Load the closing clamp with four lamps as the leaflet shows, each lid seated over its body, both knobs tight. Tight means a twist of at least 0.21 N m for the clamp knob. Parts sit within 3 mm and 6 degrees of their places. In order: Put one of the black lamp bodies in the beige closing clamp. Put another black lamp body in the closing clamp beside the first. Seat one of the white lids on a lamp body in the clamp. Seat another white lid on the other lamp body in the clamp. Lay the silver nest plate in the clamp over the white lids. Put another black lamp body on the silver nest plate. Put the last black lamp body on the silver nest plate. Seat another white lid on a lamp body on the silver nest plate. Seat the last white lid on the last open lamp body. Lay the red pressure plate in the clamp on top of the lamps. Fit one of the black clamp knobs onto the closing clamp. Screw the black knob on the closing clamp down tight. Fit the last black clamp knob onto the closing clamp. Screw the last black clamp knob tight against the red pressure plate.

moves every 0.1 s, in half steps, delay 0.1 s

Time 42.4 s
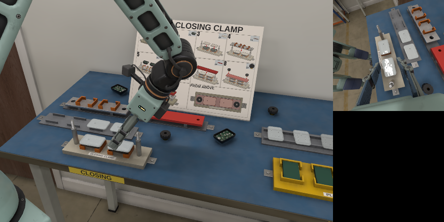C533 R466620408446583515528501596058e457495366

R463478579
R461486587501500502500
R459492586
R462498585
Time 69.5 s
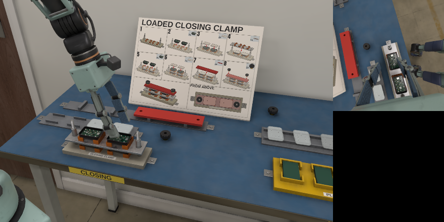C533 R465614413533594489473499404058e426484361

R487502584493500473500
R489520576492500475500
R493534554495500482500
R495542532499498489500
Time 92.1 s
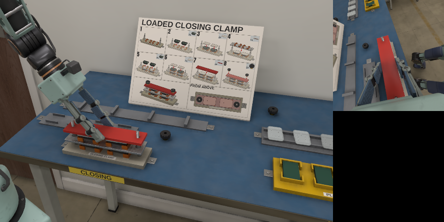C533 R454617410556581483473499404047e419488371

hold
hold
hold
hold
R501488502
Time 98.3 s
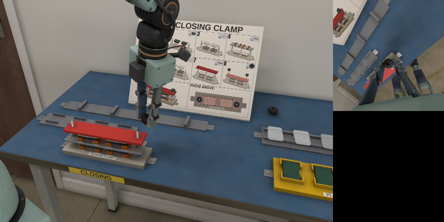C533 R484606408487598512567518428031e454487338

R485494479504448507500e607570407
R489496480504450507500e607586416
R490500485505456505500e597594434
R493504490501468504500e569576461
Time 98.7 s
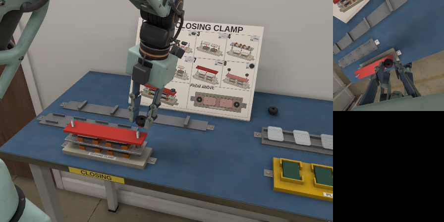C533 R481605404479597509587523457031e474501320

R495508495499482502500e542550483
R496506499499492502500e521524493
hold
hold
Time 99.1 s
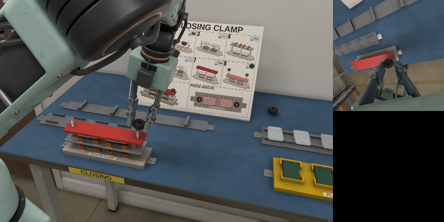C533 R480606402476597506593525472031e485513314

R500508500e507508498
R500512500501498498500e512518495
R500512500e514520496
R498506499500500500500e512518495
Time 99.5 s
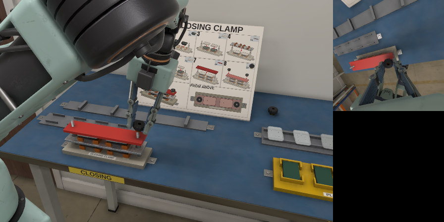C533 R480607402476597506593525473031e487515314

R498504499e512516495
R498502501e511516497
R496500501499500498500e509512498
R494500500498500493500e503504503
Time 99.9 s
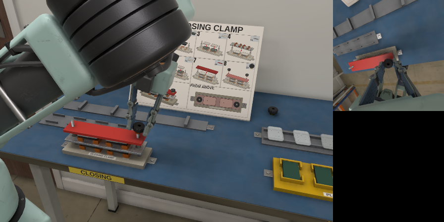C533 R480608402476597506593525473031e489518313

R493502502496500484500
R493502502494500478500
R493502502491500474500
R495502503492500477500
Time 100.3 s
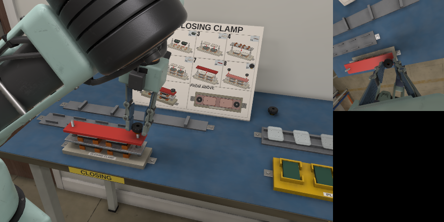C533 R479609403487599503595513472031e487514316

R498502501496500486500
R500500500499500496500
hold
R500500500
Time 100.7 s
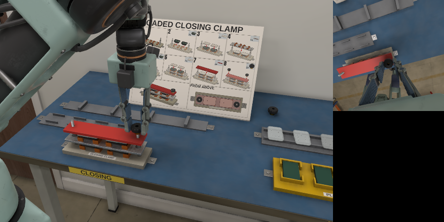C533 R478609403499600499596501472031e483508321

hold
R500506500
R500510500
R500510500
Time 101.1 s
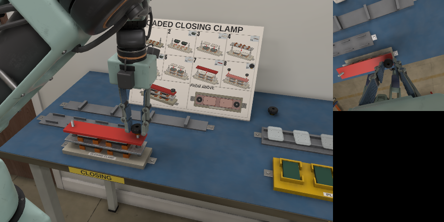C533 R478610403499600499596501472031e483509321

R500508500500508500500
R500504500500548500500
R500500500501590498500
R500500500501606498500
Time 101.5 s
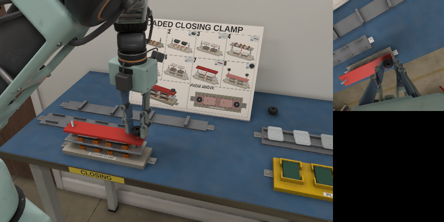C533 R478611403498600500586501448031e482507322

R500500500500610500500
R502500501500612500500
R502500499501612498500
R502500499501612498500
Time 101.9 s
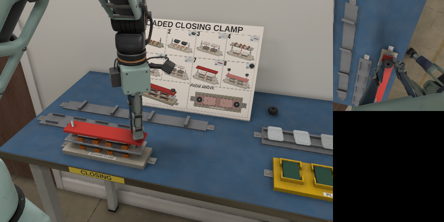C533 R478611403498600501519501402031e471497327

R502500499500612500500
R503500497500614500500e452474530
R503500497498612499500
R502500494498612499500
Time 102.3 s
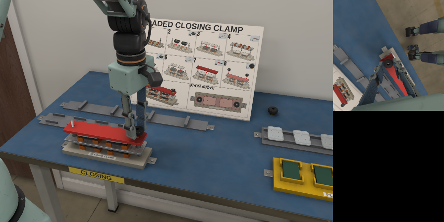C533 R478611403499600502439501421031e459489333

R502500494498612499500
R502500494498610499500
R500500494498612499500
R500500494499612502500e477494514
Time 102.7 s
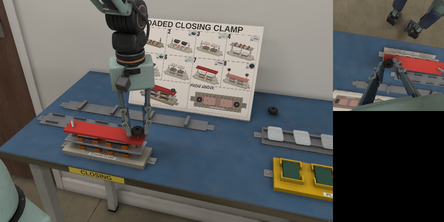C533 R478612404501600501400501495031e450486340

R498498493499612502500
R498498493499610502500
R495498495499610502500
R495498495499612502500
